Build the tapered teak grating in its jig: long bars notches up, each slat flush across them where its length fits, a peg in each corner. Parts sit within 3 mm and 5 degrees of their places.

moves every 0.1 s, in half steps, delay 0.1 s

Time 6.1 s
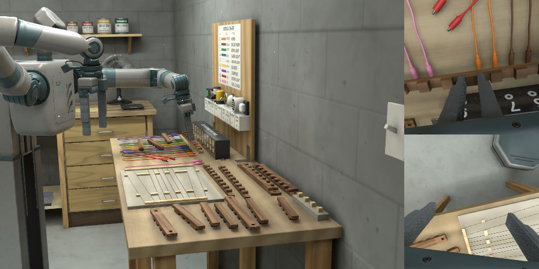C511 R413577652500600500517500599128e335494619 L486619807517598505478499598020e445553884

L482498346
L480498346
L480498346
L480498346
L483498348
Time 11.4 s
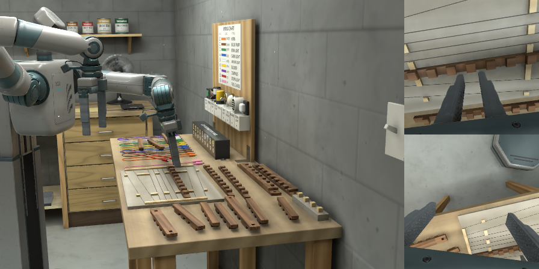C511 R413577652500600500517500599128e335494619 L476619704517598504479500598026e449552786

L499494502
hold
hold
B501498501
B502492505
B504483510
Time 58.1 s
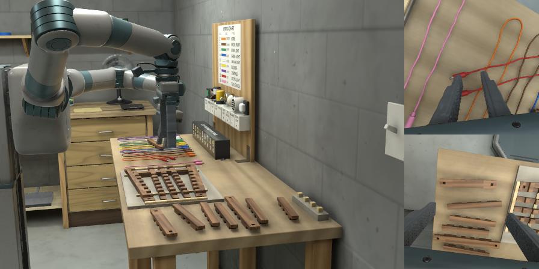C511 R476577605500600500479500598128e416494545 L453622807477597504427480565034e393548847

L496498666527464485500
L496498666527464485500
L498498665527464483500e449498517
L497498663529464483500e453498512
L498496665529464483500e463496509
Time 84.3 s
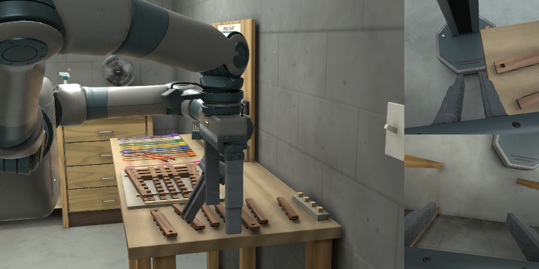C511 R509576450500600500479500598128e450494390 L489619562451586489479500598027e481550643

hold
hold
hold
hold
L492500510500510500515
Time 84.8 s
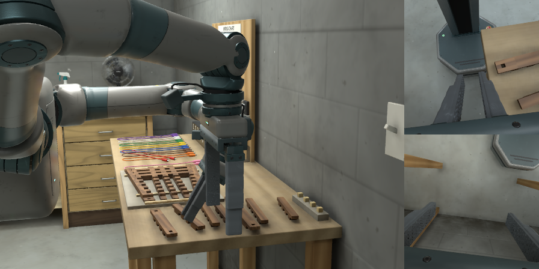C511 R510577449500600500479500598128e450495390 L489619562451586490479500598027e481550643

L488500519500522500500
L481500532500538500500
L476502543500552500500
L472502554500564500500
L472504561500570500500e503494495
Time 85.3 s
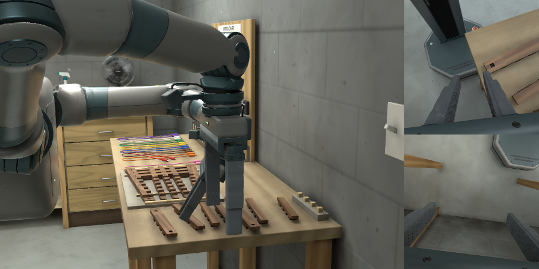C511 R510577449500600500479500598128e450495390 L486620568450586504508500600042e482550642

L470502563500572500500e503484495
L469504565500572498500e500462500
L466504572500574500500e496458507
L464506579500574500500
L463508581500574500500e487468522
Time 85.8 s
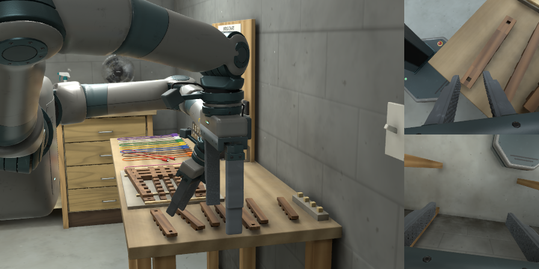C511 R509577449500600500479500598128e450495390 L479621583459587529558500581042e481544643

L465506577500572500500e486456520
L470508571500572500500e488464517
L473510564500570500500e486482520
L470512563500558500500
L468518562500540500500
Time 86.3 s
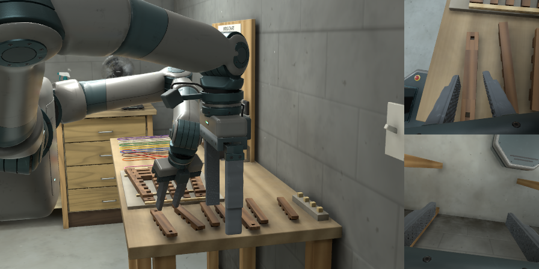C511 R510577449500600500479500598128e450495390 L473623598480587545591500541042e478538648

L470522555500522500500
L475526541
L485518522
hold
hold
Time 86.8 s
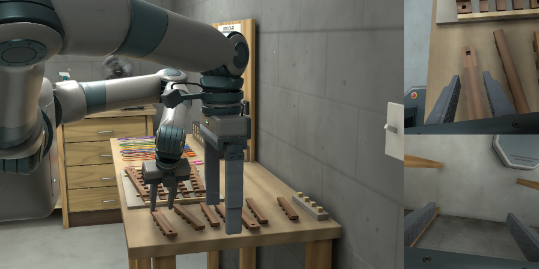C511 R510577450500600500479500598128e450495390 L469627606484587547595500532042e474541654

hold
hold
hold
L497512503
L496524501
L496530501
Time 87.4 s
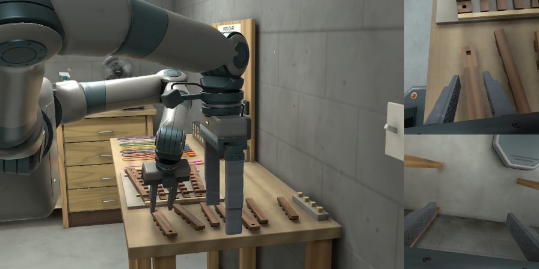C511 R510577449500600500479500598128e450495390 L469629606484587547595500532042e474543654

L498528500
L499526502
L499524502
hold
L496506501502500500460
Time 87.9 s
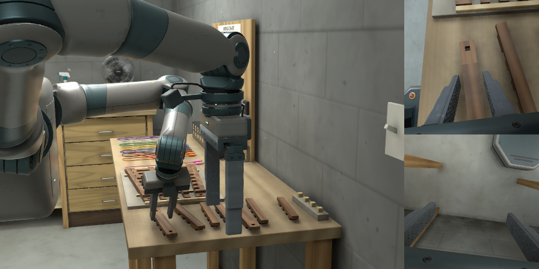C511 R510577449500600500479500598128e450495390 L469635606484587547595500532042e475547654

L498500500501500498460
L498500500500500498471
hold
L499496502500500500500
L498478500
L497454505
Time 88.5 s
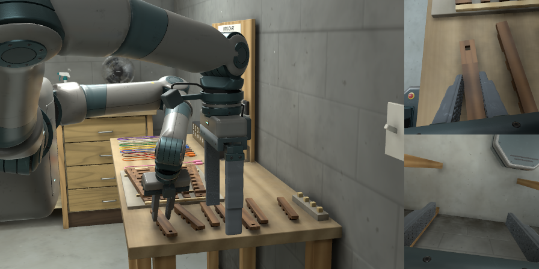C511 R510577449500600500479500598128e450495390 L469635606484587548595500532029e475547653

L498430525500496500500e478442526
L500420551500488500500
L499432572500466500500
L498456583500444500500
L498478593500430500500
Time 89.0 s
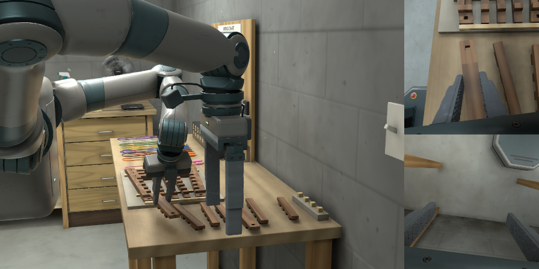C511 R509577449500600500479500598128e450495390 L469621614479587545590500543029e465536665

L500488599500424500500
L499494603500424500500e401502584
L499498605500424500500e405504573
L501502605500424500500e409508564
L504506600502424500500e418512553
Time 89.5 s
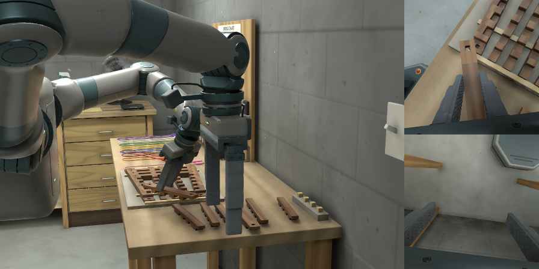C511 R510577450500600500479500598128e450495390 L469619635458587526553501585029e444537682

L503512586502424500500
L503518569502424500500
L501522547502428500500
L503524528500436498500
L501520514500450498500
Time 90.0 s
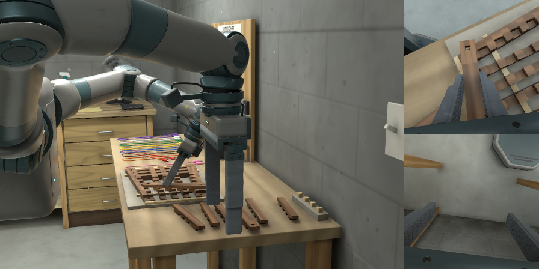C511 R510577450500600500479500598128e450495390 L470623651450587500499500600029e430541690

L499516504500464500500
L500508500502480500500
hold
hold
hold
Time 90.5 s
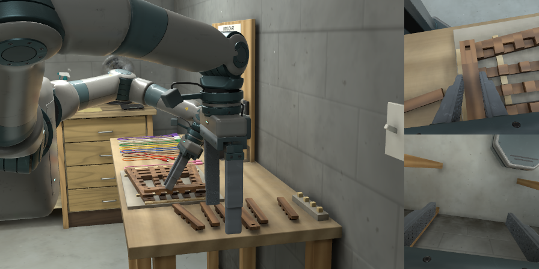C511 R510577450500600500479500598128e450495390 L470626653451587490479500598029e428543691

L498498499
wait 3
L498502499498498500500
L496506499
L496510499
L496512499
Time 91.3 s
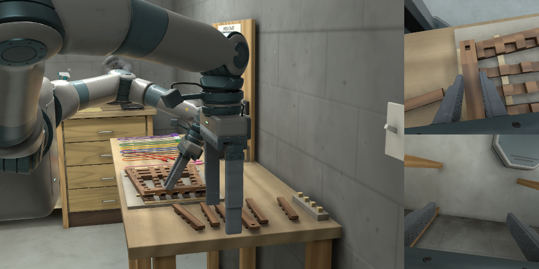C511 R510577450500600500479500598128e450495390 L470627652451587488478501598029e428543692

L498512499
L498512499e511500495
L498510500
L498510500
L498510500
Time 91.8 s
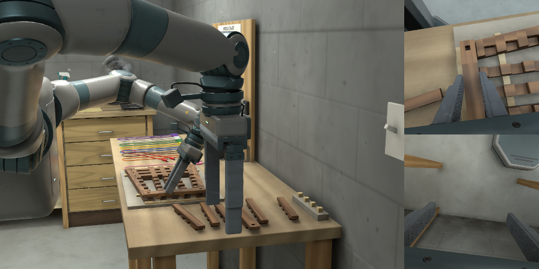C511 R510577450500600500479500598128e450495390 L470630652451587489478500598029e428544691

L498512500
L498512500
L498510500
hold
hold
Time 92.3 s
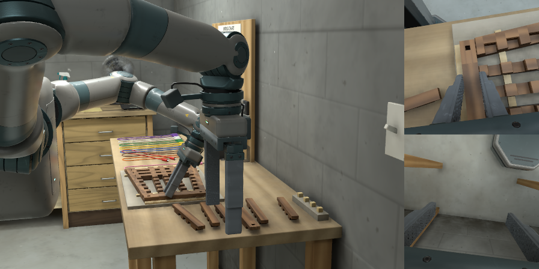C511 R509577450500600500479500598128e450495390 L470632652451587489478500598029e429545691

L498500499500500500510
L498498499500500500506
hold
hold
L498496500
L498492500
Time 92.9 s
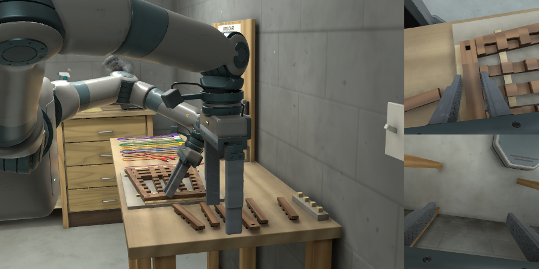C511 R510577450500600500479500598128e450495390 L470632652451586489478500598035e429545691

L499474496
L503456489500498500500
L510448467500486500500
L518452442500472500500
L523466426500454500500e513484493
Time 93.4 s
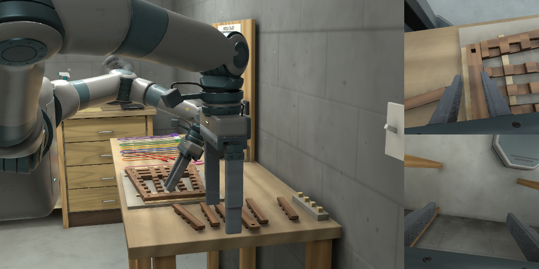C511 R509577450500600500479500598128e450495390 L472624648452587485471500596035e429542691

L528478421500438500500
L529486417500428500500
L532490412498424500500
L535494407498422500500
L536500406498422500500e493500504
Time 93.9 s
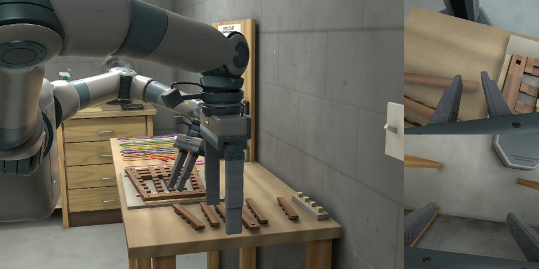C511 R509576450500600500479500598128e450495390 L479621629465587464428500570035e429541691

L537502410498422500500
L535506419500422498500
L532508428500422498500
L530512439500422498500
L527514450498422499500e481498507
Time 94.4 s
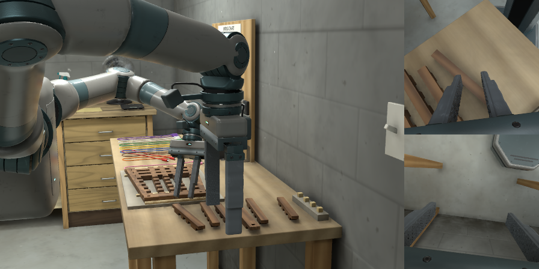C511 R510577450500600500479500598128e450495390 L486623612490587451402500519035e426541692

L523518461498422499500
L518518473498426500500
L513518484500434500500
L508514492500448500500
L505510497500462498500
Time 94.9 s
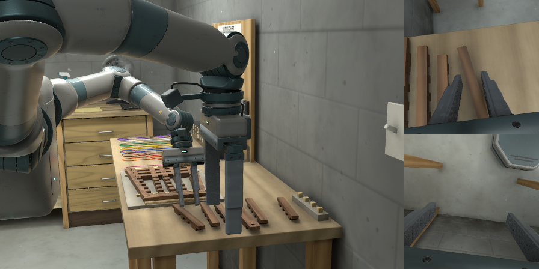C511 R510577450500600500479500598128e450494390 L491627606516587453405500468035e422541694

hold
hold
hold
hold
L496512501500500500500
L496522501
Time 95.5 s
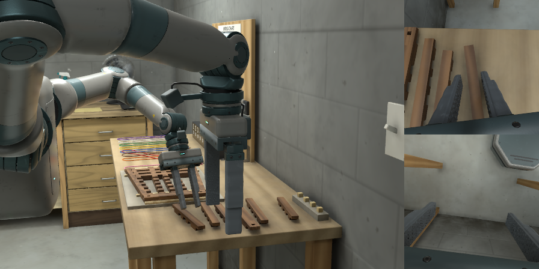C511 R510577450500600500479500598128e450494390 L491628606521586454408501460035e421541694

L496528501
L498526499
L498524499e513506495
L498522500e513502495
L498514500e506504499
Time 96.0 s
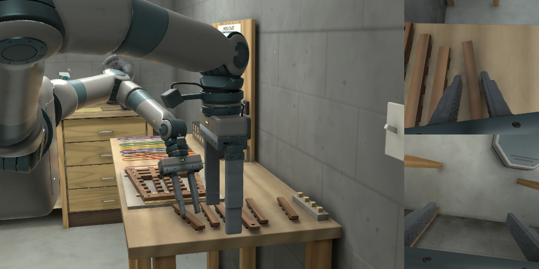C511 R510577450500600500479500598128e450495390 L491634606520586454408500460035e422543694

L498506500500500500465e504504499
Le504500499
L498498500
hold
L498494500
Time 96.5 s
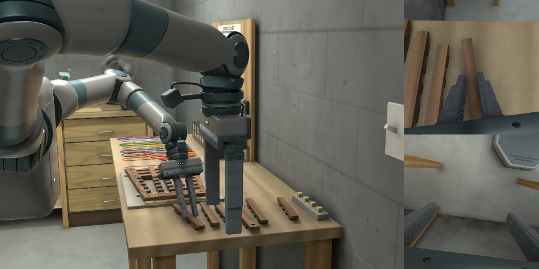C511 R510577450500600500479500598128e450495390 L491635606520586454408500460021e422543693

L498476500
L497452505500498500500
L491428529500494500500
L486416561500488500500
L478430602500474500500
